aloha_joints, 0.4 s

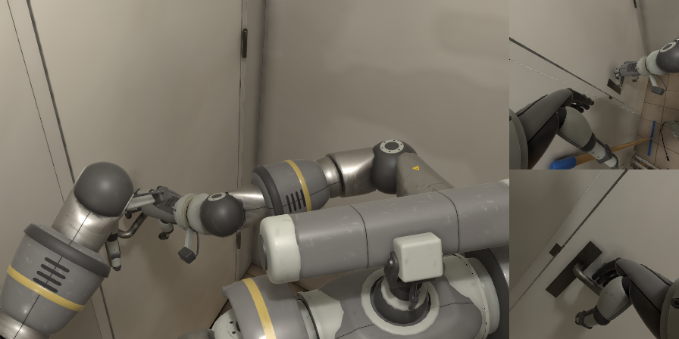R joints 73 -2 -94 93 -161 57 -111, 465 274 1047, 25 25 -93, 66 66 36, 59, tips 13 3 104, 18 75 105, 3 75 105, -10 76 102, -24 77 91. L joints 70 97 -28 136 101 -106 51, 292 355 1290, -26 3 -96, -94 -21 25, 81, tips 13 10 103, 18 -89 104, 3 -89 105, -11 -90 102, -24 -88 86. Torso joints 327. Camera -362 350 2329, 56 -19 -80, -28 -96 3
[1.227, 1.696, -0.481, 2.377, 1.765, -1.847, 0.885, 1.00, 0.013, 0.010, 0.103, 0.018, -0.089, 0.104, 0.003, -0.089, 0.105, -0.011, -0.090, 0.102, -0.024, -0.088, 0.086, 1.269, -0.042, -1.634, 1.628, -2.816, 0.998, -1.944, 0.73, 0.013, 0.003, 0.104, 0.018, 0.075, 0.105, 0.003, 0.075, 0.105, -0.010, 0.076, 0.102, -0.024, 0.077, 0.091, 0.327]

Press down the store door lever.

[1.226, 1.695, -0.481, 2.377, 1.765, -1.848, 0.885, 1.00, 0.013, 0.010, 0.103, 0.018, -0.089, 0.104, 0.003, -0.089, 0.105, -0.011, -0.090, 0.102, -0.024, -0.088, 0.086, 1.238, -0.041, -1.656, 1.607, -2.859, 0.975, -1.927, 0.73, 0.012, 0.003, 0.104, 0.018, 0.075, 0.105, 0.003, 0.076, 0.105, -0.010, 0.076, 0.102, -0.024, 0.077, 0.091, 0.327]
